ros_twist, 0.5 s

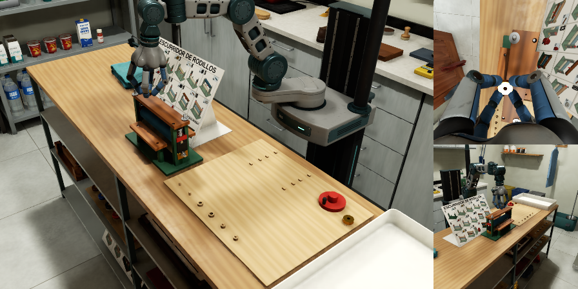R 656 -167 232, 13 -3 -99, -78 61 -12, 25, tips 0 -23 156, 22 0 156, 0 21 156, -22 0 156. Base. Camera 1209 986 875, -48 -67 -56, -81 59 0

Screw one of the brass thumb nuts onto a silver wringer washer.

twist: {linear: {x: 0.002, y: -0.149, z: 0.000}, angular: {x: 0.03, y: 0.11, z: 0.01}}
gripper: {position: 0.010}
thumb: {thumb_x: 0.000, thumb_y: 0.000, thumb_z: 0.000}
index: {index_x: 0.000, index_y: 0.000, index_z: 0.000}
middle: {middle_x: 0.000, middle_y: 0.000, middle_z: 0.000}
ring: {ring_x: 0.000, ring_y: 0.000, ring_z: 0.000}
cmd_vel: {linear: {x: 0.000, y: 0.000}, angular: {z: 0.000}}
